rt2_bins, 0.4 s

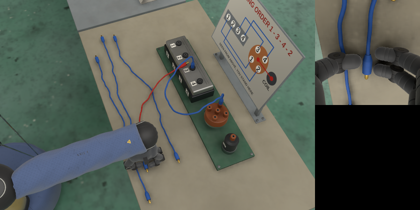R -105 -844 2, 0 -2 -100, 35 -94 2, 19, tips 0 -21 157, 15 21 160, -15 21 160. Base. Camera -581 -921 1251, 52 2 -85, 3 -100 -1

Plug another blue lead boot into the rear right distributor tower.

0 128 128 128 128 128 128 238 128 133 127 128 124 128 128 124 128 128 128 128
